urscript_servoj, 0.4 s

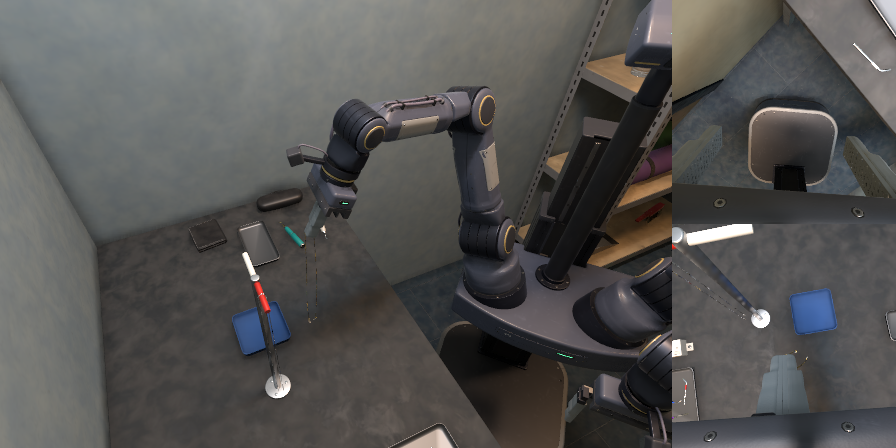R joints 12 -1 -8 69 -26 81 20, 392 -514 390, 30 -28 -91, -72 -69 -2, 0. L joints -26 26 0 93 -19 71 34, 438 78 182, 0 0 -100, 0 -100 0, 110. Torso joints 447. Base. Camera 903 -229 964, -66 -30 -69, -41 91 0
servoj([0.2055, -0.0232, -0.1447, 1.2019, -0.4624, 1.4129, 0.3436]) # right
rq_move(255) # right
servoj([-0.4586, 0.4532, -0.0012, 1.6243, -0.3307, 1.2418, 0.5933]) # left
rq_move(0) # left
set_torso([0.447])
set_base([0.000, 0.000, 0.0000])

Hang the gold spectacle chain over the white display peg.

servoj([0.2829, 0.1605, -0.1933, 0.8786, -0.3630, 1.4139, 0.1468]) # right
